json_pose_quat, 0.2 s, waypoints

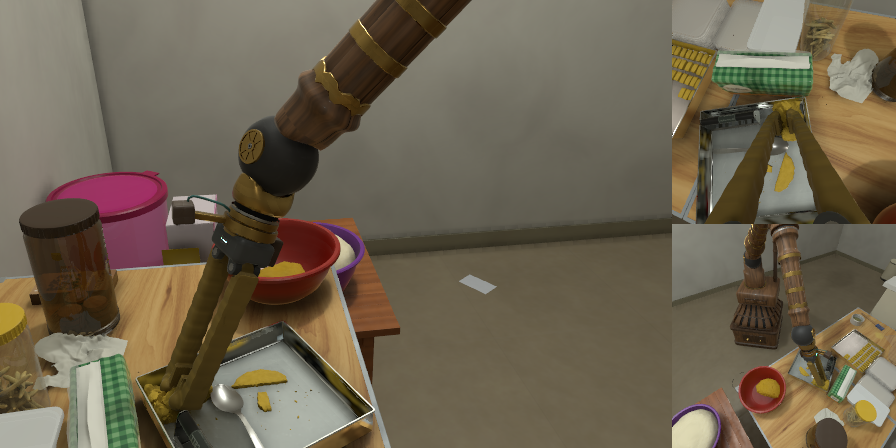R 904 570 33, 16 44 -88, 94 -33 0, 10. Camera 426 906 539, 52 -73 -44, -81 -58 1
{"arm": {"position": [0.904, 0.570, 0.033], "rotation": [0.139, -0.792, -0.560, -0.200], "gripper": 0.010}}

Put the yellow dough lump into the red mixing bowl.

{"arm": {"position": [0.903, 0.571, 0.030], "rotation": [0.138, -0.792, -0.561, -0.197], "gripper": 0.009}}
